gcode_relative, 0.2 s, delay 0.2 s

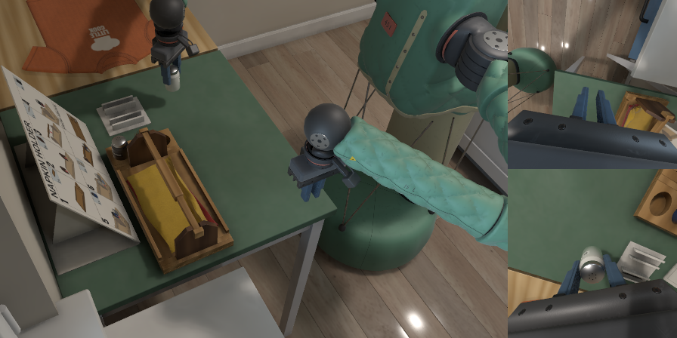R 751 -200 104, 0 0 -100, 81 59 0, 40. L 654 356 183, 1 0 -100, 100 1 1, 16. Base. Camera 1145 901 1129, -34 -54 -77, -88 46 6

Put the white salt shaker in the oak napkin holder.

T1 G91 G1 X25.4 Y40.5 Z6.5 A-0.1 B0.1 C0.0 S30.6
T2 G91 G1 X-0.1 Y0.5 Z-0.1
